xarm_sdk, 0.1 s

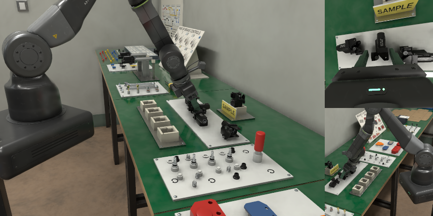R 525 -299 34, 44 -20 -87, -65 -75 -16, 62. Base. Camera -393 -738 406, 79 50 -35, 54 -84 0
arm.set_servo_cartesian([525.0, -299.2, 33.5, -169.8, -27.5, -45.6])
arm.set_gripper_position(480)
base.move(0.0, 0.0, 0.0)

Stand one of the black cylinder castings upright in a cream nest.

arm.set_servo_cartesian([524.4, -299.7, 33.6, -169.8, -27.5, -45.6])
base.move(-0.2, -0.1, 0.0)
